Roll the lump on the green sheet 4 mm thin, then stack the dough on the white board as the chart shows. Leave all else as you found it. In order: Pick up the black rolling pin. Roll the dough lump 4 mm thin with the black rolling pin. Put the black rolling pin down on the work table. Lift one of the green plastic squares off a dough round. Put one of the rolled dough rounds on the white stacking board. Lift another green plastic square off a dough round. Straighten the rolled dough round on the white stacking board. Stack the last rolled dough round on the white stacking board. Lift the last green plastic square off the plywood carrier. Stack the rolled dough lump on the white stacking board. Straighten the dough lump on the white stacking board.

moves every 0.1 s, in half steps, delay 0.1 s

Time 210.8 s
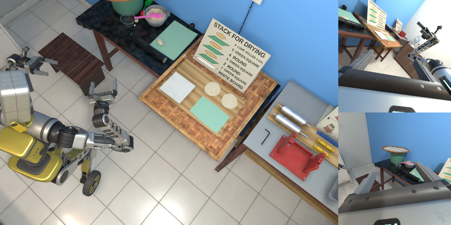C568 R427772402497507600595469505110e450837340 L345809443598507481486459410110e248856424

hold
R500494500 L500494500
R500480500e501480498 L500480500e499480502
R500464500e500464500 L500464500e500464500
R500456500e500456500 L500456500e500456500
R500458500e500458500 L500458500e500458500
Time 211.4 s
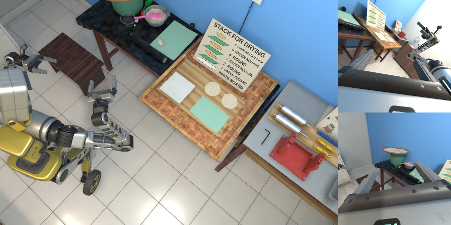C568 R427766402497507600595469505110e450832340 L345803443598507481486459410110e249852425

R500466500e496468502 L500466500e499464494
R500482500e495484504 L500484500e499480494
hold
R500502500
hold
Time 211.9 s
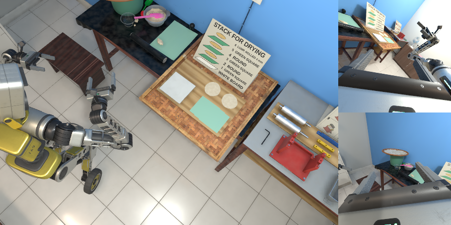C568 R428761402497507600595469505110e449826340 L345798443598507481486458410110e248845424

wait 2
B500500497
B500500492
B500500485
B500500478
B500500472
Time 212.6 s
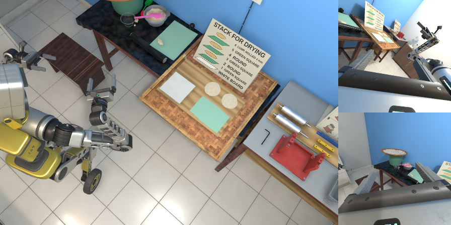C568 R429760400499507600595469503110e449826337 L347798443598507479484459410110e250845426

B500500466
B500500459
R501500498 B500500453
L501498498 B500500448
B500500443
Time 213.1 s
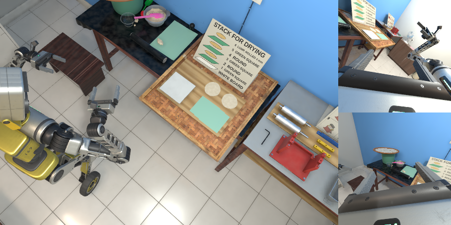C568 R435760384513507599595469489110e446826320 L360798439594507465471459414110e262845436

B500500438
B500500434
B500500430
B500500427
B500500424
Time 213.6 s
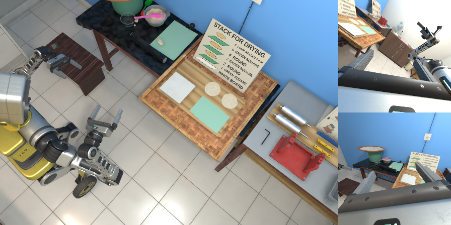C568 R441760357537507593589469467110e436826292 L381798427582507444451458423110e285845449

B500500421
L501500498 B500500419
B500500418
L500500500 B500500417
R498500499 B500500417
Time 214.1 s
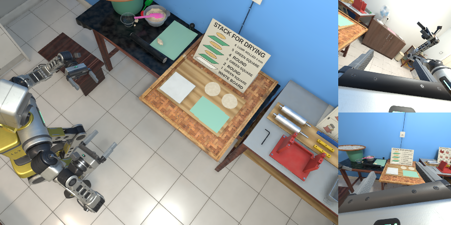C568 R438760322563507577575469442110e414826261 L403798407562507422430458442110e318845457

B500500417
R500500500 B500500418
B500500420
B500500422
B500500424
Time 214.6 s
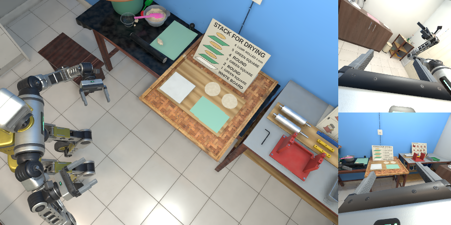C568 R424761288584507554553469421110e382826238 L417798380534507406415458466110e352845454

B500500427
B500500431
B500500435
B500500439
B500500444
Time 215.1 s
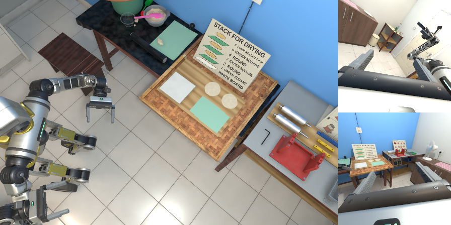C568 R404760264596507529529469410110e350826227 L423798354507507400410458491110e380845443

B500500449
R502500501 L501500503 B500500455
B500500461
B500500467
B500500473
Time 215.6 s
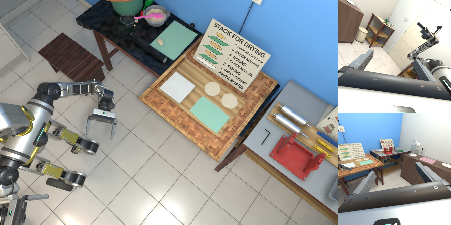C568 R387760251599507510512469406110e327826224 L422798336488507401409459508110e397845431

B500500480
R502500501 B500500487
B500500493
B502500499
B508500506
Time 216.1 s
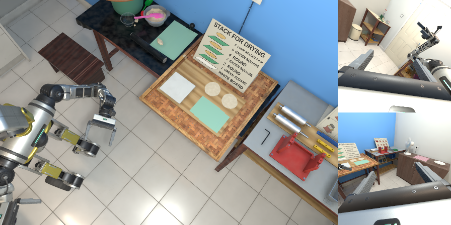C568 R380760247600507503505469405110e318826225 L421798329482507402410459514110e402845426

B515500512
B523500518
B531501523
R504500501 L502502501 B538501528
R504500501 L503502502 B544501532
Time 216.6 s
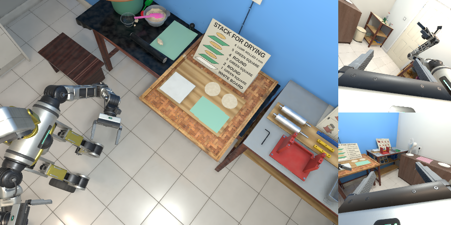C568 R394760246599507509510469405110e334826221 L431797331487507401409459509110e407845426

B549502537
B555502541
B559502544
B563503547
B566503550
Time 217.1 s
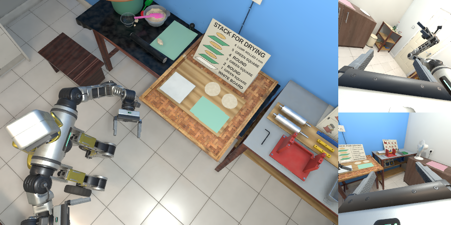C568 R436760249597507523524469408110e379825215 L459798338501507400409459496110e422845429

B568503551
L500500500 B569503552
B570504553
R501500503 B570504553
B569503551
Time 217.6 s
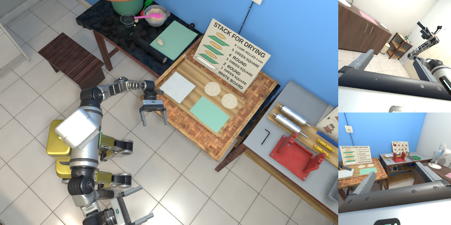C568 R490760262591507542542469415110e441825218 L495798355521507403412459478110e440845436

B567503550
B564503548
B560503545
B555502542
B550502538
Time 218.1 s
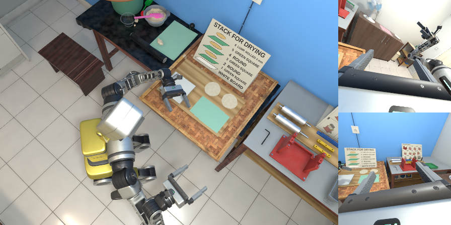C568 R538761285581507558557469424110e498825232 L526798377539507408417458462110e457845446

B545501534
B539501529
B532501524
B525500519
B517500513
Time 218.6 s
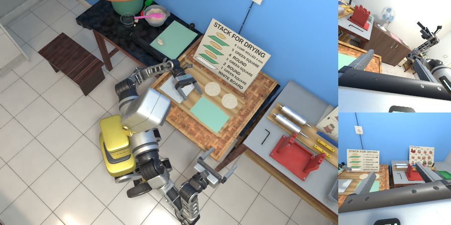C568 R567761305573507568566469432110e534825247 L543798394550507414423458452110e466845454

R498500496 L499500497 B510500507
B504500505
B502500513
B503500529
L501500503 B506500545
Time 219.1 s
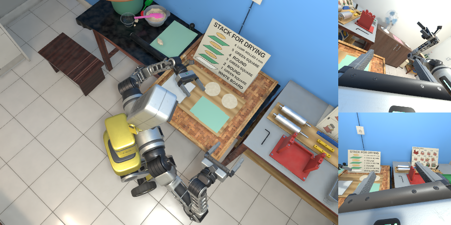C568 R573760310570507571569469434110e543826252 L546798399554507416425459449110e466845456

R502500504 B509500557
B510501564
B510501567
B509500564
B508500556
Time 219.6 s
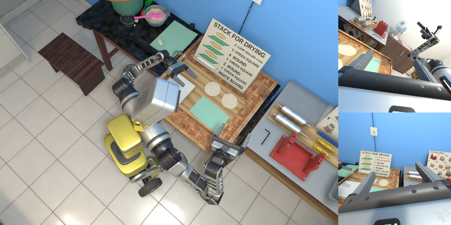C568 R582760337554507584581469451110e565825273 L537798418571507429438459434110e447845456

B506500544
B504500530
R499500497 B502500513
R501500496 L501500498
L501500498
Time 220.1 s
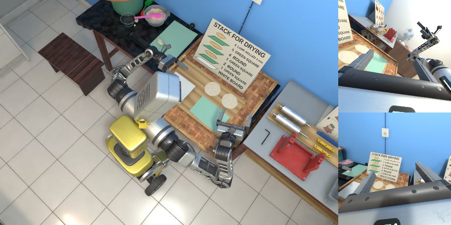C568 R585760356541507591588469463110e578825290 L529798429580507440448458425110e434845454

hold
hold
R500500500
L501506506504498501500
L507522522515496503500
L512544547530492506500
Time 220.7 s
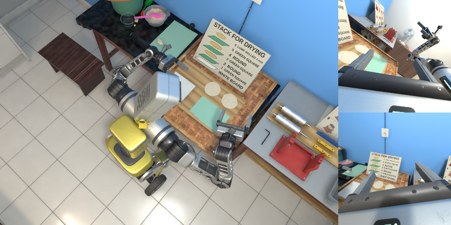C568 R585760355541507591588469463110e578825290 L529798429580508441448459425110e434844454

L513566574545490511500e489480517
L505586603558490518500e488474521
L491600627570492525500e484468523
L468606650577494533500e478460526
L443604667577498540500e473456525
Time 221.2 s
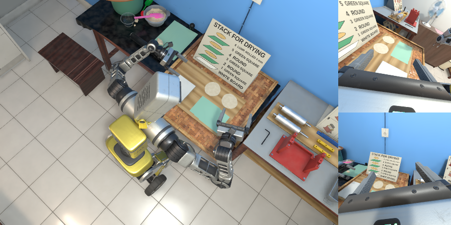C568 R585760355541507591588469463110e578825290 L531818452581542459458493410110e431838459

L412596672572502551500e474454524
L384582668563506557500e474454521
L364562654552510559500e473454518
L354542633539510560500e475456515
L356522606527508557500e479462513
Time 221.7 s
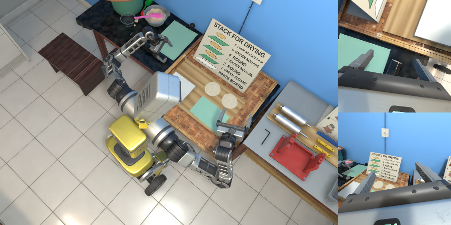C568 R585760355541507591588469463110e578825290 L505842497548588498447527419110e423826465

L374510576518506548500e482468509
L402502552510504536500e487476505
L434498533506502523500e493486503
L468500515501502513500
L492500502
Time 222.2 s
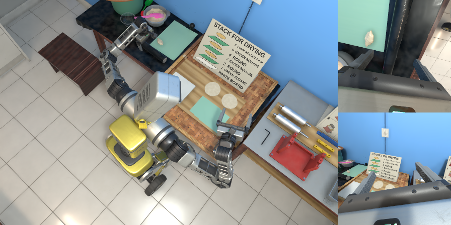C568 R585760355541507591588469463110e578825290 L474845517511599510434515426110e419819467

hold
hold
hold
hold
L513524506503500499468e499496502
L527548511503500499466e506502502
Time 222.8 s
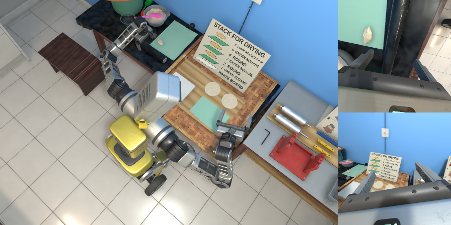C568 R585760355541507591588469463110e578825290 L474845517509599510433514427108e419818467

L525558510
L519556508
L510550507
L507540504
L502524504
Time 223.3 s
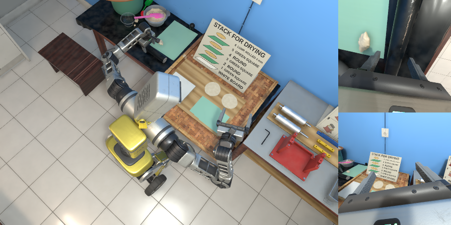C568 R585760355541507591588469463110e578825290 L479860519509599511433514427076e421821466

L501510503
hold
hold
L500500500500498500460
L500500500500498500460
L500500500500500500460
